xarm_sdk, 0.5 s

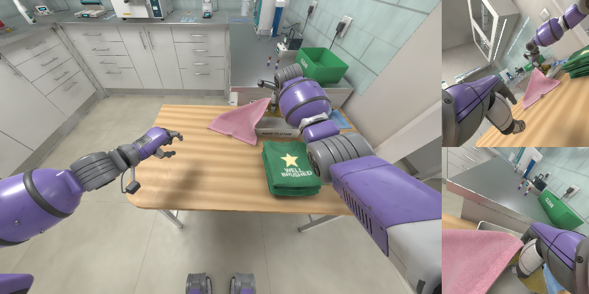R 724 -244 884, 0 -1 -100, 91 -41 1, 10, tips 15 30 123, 15 64 124, 6 45 63, -10 43 56. L 477 152 917, 47 -33 -82, -67 47 -57, 24, tips 15 -19 124, 15 -74 126, 6 -44 74, -10 -40 66. Base. Head 0 52. Camera 161 0 1309, 62 0 -78, 0 -100 0
right.set_servo_cartesian([724.5, -244.4, 883.6, 179.5, 0.3, 65.7])
right.set_gripper_position(85)
right.move_thumb(15.3, 30.1, 123.2)
right.move_index(15.3, 63.8, 124.0)
right.move_middle(6.4, 45.5, 62.7)
right.move_ring(-9.9, 42.7, 55.7)
left.set_servo_cartesian([477.0, 152.1, 916.7, -144.9, -0.3, -125.1])
left.set_gripper_position(216)
left.move_thumb(15.0, -19.4, 124.1)
left.move_index(15.4, -73.9, 125.6)
left.move_middle(5.6, -43.7, 74.4)
left.move_ring(-9.9, -40.4, 65.8)
base.move(0.0, 0.0, 0.0)
head.move(-0.1, 51.7)

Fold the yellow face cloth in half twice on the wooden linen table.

right.set_servo_cartesian([721.1, -232.3, 916.0, 177.2, 0.5, 64.6])
right.set_gripper_position(0)
right.move_thumb(16.3, 37.3, 121.6)
right.move_index(16.9, 57.3, 122.3)
right.move_middle(6.5, 45.3, 62.5)
right.move_ring(-9.8, 42.7, 55.6)
left.set_servo_cartesian([476.9, 152.0, 916.7, -144.9, -0.3, -125.1])
left.set_gripper_position(215)
left.move_thumb(15.6, -19.9, 124.1)
left.move_index(15.2, -73.2, 125.5)
left.move_middle(5.6, -43.6, 74.5)
base.move(-0.1, 0.0, 0.0)
